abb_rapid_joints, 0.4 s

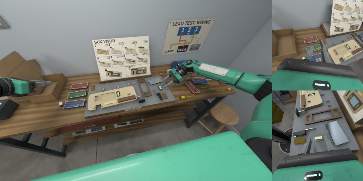R joints 76 66 -89 88 -46 66 -84, 587 -331 70, -1 75 -66, 100 1 -1, 46. L joints 104 88 -99 127 77 -42 -160, 558 364 240, 73 -34 -59, -42 -91 -1, 30. Torso joints 621. Base. Head -12 48. Camera 131 -16 560, 65 -14 -74, -20 -98 0
T_ROB_R: MoveAbsJ [75.7,66.1,-88.6,88.2,-45.9,65.9,-84.0], vmax, fine, tool0;
T_ROB_R: g_MoveTo 45.7;
T_ROB_L: MoveAbsJ [104.5,88.3,-99.0,127.0,76.5,-42.3,-159.7], vmax, fine, tool0;
T_ROB_L: g_MoveTo 29.9;
Set_torso [621.2];
Set_base [0.0,0.0,0.0];
Set_head [-11.8,47.9];

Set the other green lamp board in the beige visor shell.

T_ROB_R: MoveAbsJ [75.3,65.5,-88.7,88.5,-46.3,65.0,-83.5], vmax, fine, tool0;
T_ROB_L: MoveAbsJ [104.5,88.3,-99.0,126.9,76.6,-42.3,-159.7], vmax, fine, tool0;
